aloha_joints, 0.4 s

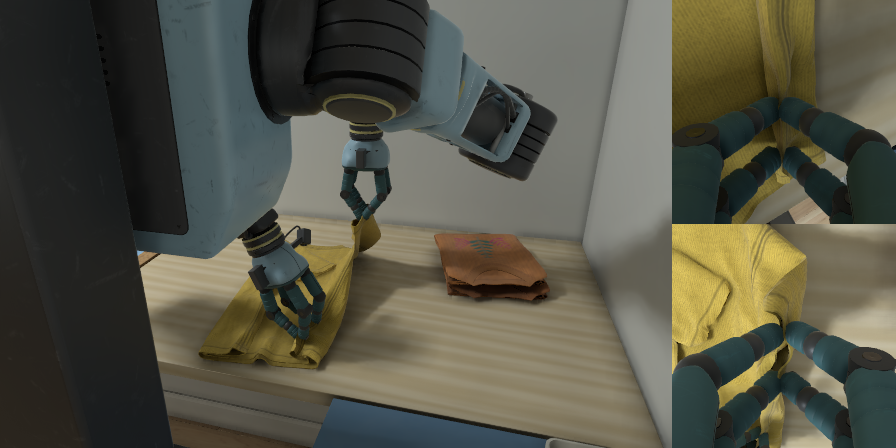R joints 61 33 -65 93 -114 98 -39, 495 -139 146, 0 0 -100, 3 -100 0, 0, tips 18 -7 132, 19 8 132, -19 4 131, -19 -7 133. L joints 42 18 -90 112 -139 69 -14, 262 -99 37, 1 -40 -92, -29 -88 38, 0, tips 20 4 130, 19 -9 133, -19 -8 132, -19 5 132. Torso joints 756. Base. Camera -339 -333 465, 89 27 -38, 28 -96 -2
[0.741, 0.321, -1.570, 1.956, -2.427, 1.205, -0.246, 0.00, 0.020, 0.004, 0.130, 0.019, -0.009, 0.133, -0.019, -0.008, 0.132, -0.019, 0.005, 0.132, 1.059, 0.572, -1.138, 1.615, -1.993, 1.715, -0.679, 0.00, 0.018, -0.007, 0.132, 0.019, 0.008, 0.132, -0.019, 0.004, 0.131, -0.019, -0.007, 0.133, 0.756, 0.000, 0.000, 0.000]

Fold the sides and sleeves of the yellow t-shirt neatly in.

[0.739, 0.320, -1.552, 1.980, -2.418, 1.240, -0.196, 0.00, 0.019, -0.025, 0.110, 0.019, 0.036, 0.094, -0.019, 0.035, 0.094, -0.019, -0.038, 0.093, 1.085, 0.513, -1.156, 1.605, -1.989, 1.733, -0.707, 0.00, 0.019, 0.024, 0.109, 0.019, -0.037, 0.094, -0.019, -0.037, 0.095, -0.019, 0.038, 0.094, 0.756, 0.000, 0.000, 0.000]
